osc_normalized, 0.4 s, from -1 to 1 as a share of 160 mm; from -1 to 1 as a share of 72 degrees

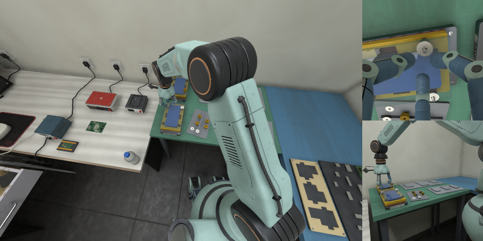R 496 288 904, 0 0 -100, 67 -74 0, 21, tips 0 -19 147, 16 9 147, -16 10 147. Base. Camera 39 210 1502, 49 0 -87, -1 -100 0

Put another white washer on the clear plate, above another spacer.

[-0.361, -0.384, 0.038, -0.004, 0.003, 0.210, 0.70, 0.000, 0.000, 0.000, 0.000, 0.000, 0.000, 0.000, 0.000, 0.000, 0.000, 0.000, 0.000]
